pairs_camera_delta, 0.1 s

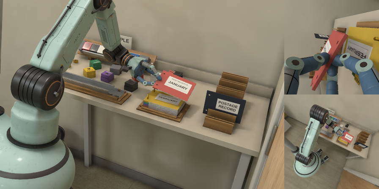R 67 -59 1300, 76 51 -39, -4 64 77, 1, tips 0 -11 146, 5 5 144, -5 4 145. Base. Camera 698, 7 -87 -49

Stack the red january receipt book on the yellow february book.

position x=-18 y=+10 z=-2 rotation rx=-11.3 ry=-4.6 rz=+3.9 grip=+27 thumb thumb_x=+0 thumb_y=+25 thumb_z=-16 index index_x=-26 index_y=-17 index_z=-24 middle middle_x=+28 middle_y=-18 middle_z=-26 | base forward=+0 left=+0 turn_left=+0.0
